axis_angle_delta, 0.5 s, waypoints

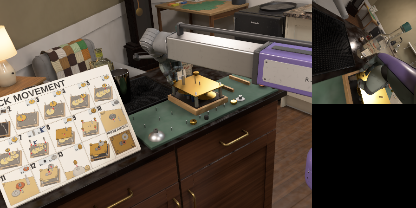R 747 374 101, -11 -16 -98, 85 -52 -1, 17, tips 15 32 121, 24 64 122, 6 63 123, -8 29 71, -16 30 62. Base. Camera -412 626 599, 88 -13 -45, -21 -97 -12

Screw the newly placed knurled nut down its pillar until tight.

position: 0.1 0.0 0.0; rotation: -0.11 0.01 -0.99 7.1; gripper: 2.0; thumb: 0.0 -0.1 0.0; index: 0.0 0.1 0.0; middle: 0.0 0.2 0.0; ring: 0.0 0.0 0.0; little: 0.0 0.0 0.0
base: 0.0 -0.1 0.0
